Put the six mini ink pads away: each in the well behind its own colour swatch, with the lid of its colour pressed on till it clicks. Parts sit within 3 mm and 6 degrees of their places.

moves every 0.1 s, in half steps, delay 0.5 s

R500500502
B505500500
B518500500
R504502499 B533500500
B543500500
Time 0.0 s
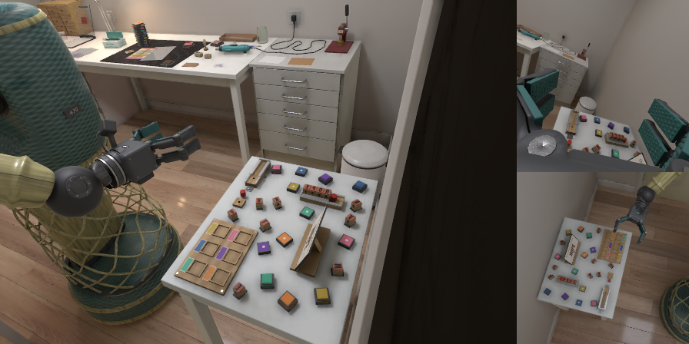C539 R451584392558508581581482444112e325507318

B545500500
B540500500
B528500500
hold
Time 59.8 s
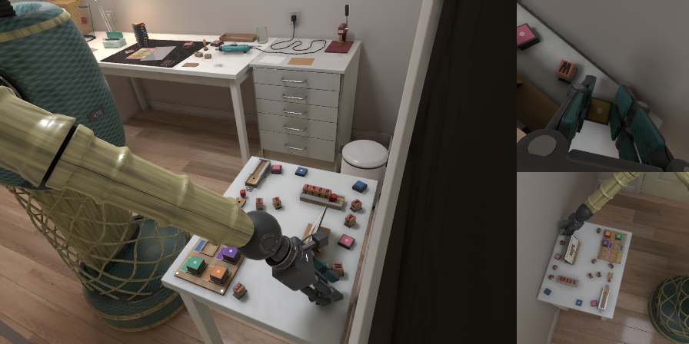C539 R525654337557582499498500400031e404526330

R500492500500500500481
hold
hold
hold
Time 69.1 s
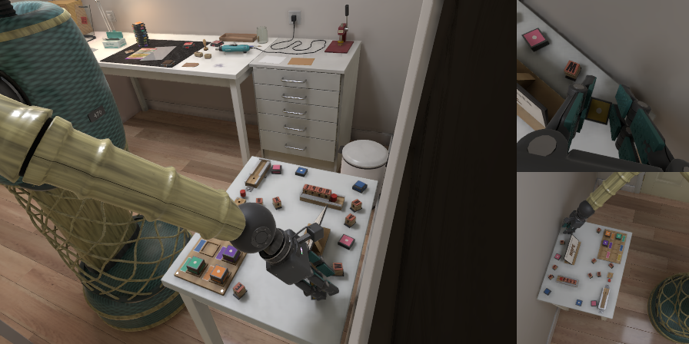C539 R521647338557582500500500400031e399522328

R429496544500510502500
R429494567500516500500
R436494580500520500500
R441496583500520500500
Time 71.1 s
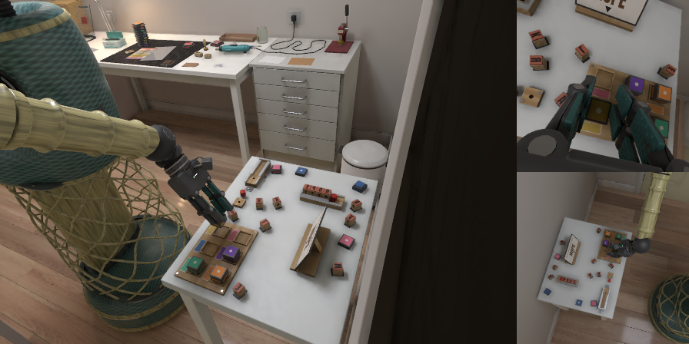C539 R464642387551583476458500409031e388518321

R502532500
R500526500e512514500
R498518500
R498512502
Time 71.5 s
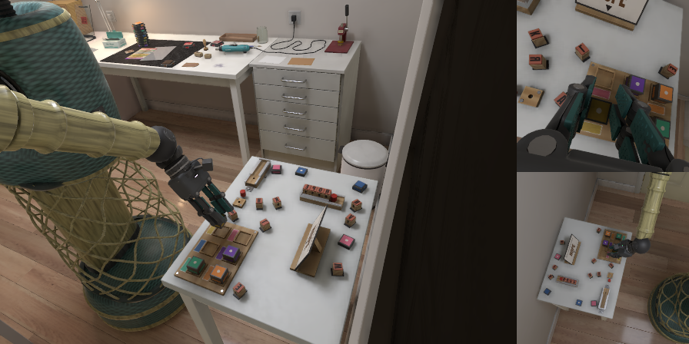C539 R464644387551583476458500409031e388518321

R500508502500500500513
hold
hold
hold
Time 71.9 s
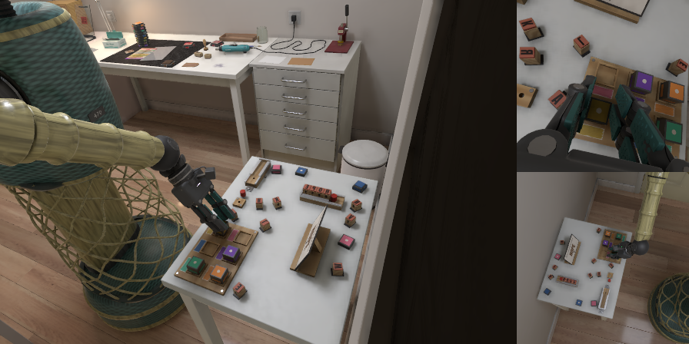C539 R464650387551583476458500409031e391523321

hold
hold
R500488502
R503474506
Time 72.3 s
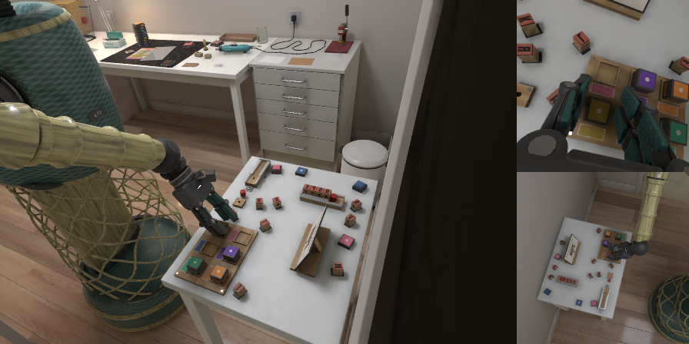C539 R464651387551583476458500409044e392524321

R521466523
R542468541
R562478557500502500500
R570490566
R574498569500502500500
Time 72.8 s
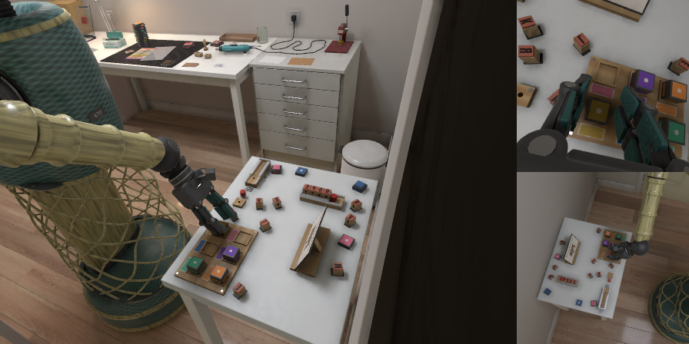C539 R464650387551583476458500409044e392524321

R574500569
R572500570500502500500
R572498570500502498500
R572498570
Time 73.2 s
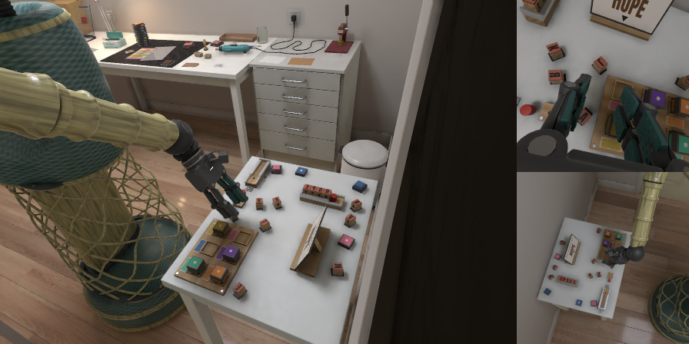C539 R474644397551583476457500410044e398519329

R574498569500502498500
R574498569
R572500570
R572502568502502498500
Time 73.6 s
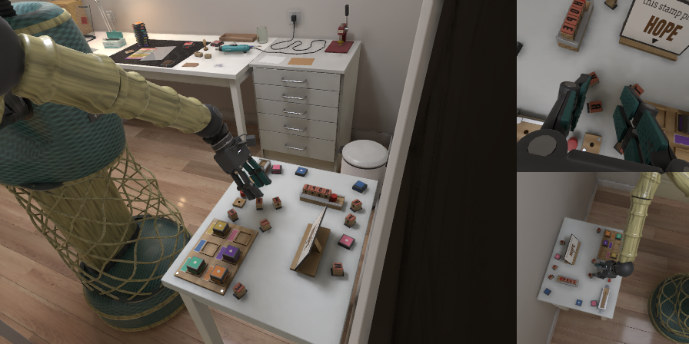C539 R491644412550583475456500410044e414520344

R570504566
R562506559500502498500
R550506549
R533508532e520514539
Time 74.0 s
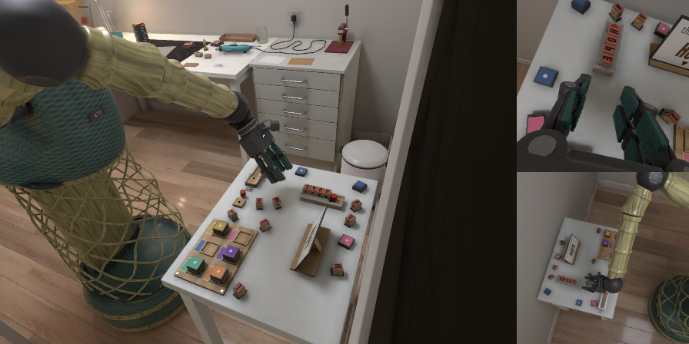C539 R507644428550583474454499411044e426524359

R519506517
R510502508
hold
hold
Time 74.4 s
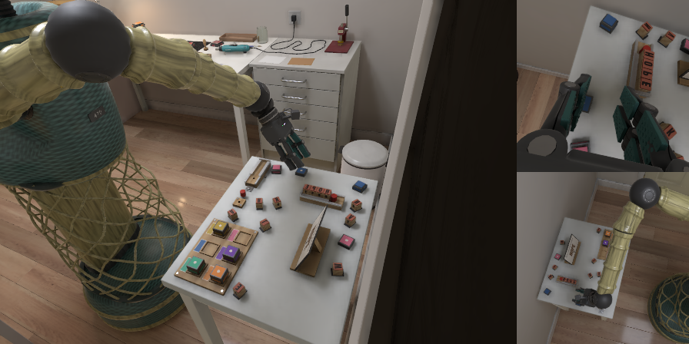C539 R522645442550582473453500412044e435530374

hold
hold
R500506498
R498516498
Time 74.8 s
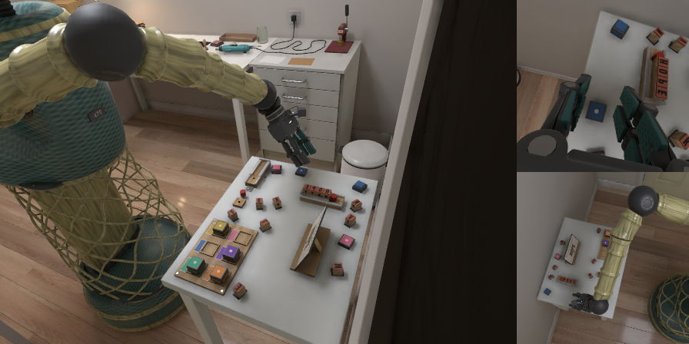C539 R526646446550582473453500412044e438532380

R498532498
R498542500
R500538500
R500528500
R498518500
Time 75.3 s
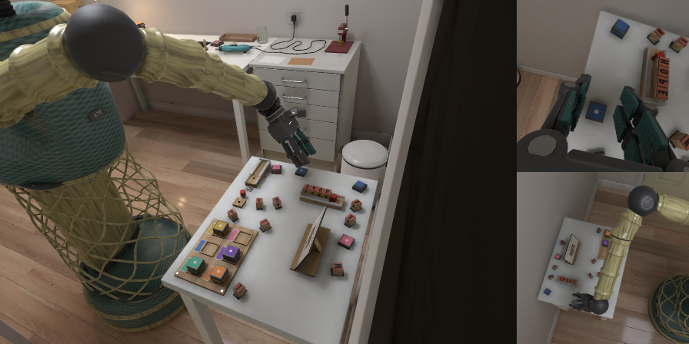C539 R525647445550582473453500412044e438532379

R498508500
R500502500
hold
R500498500500500500475
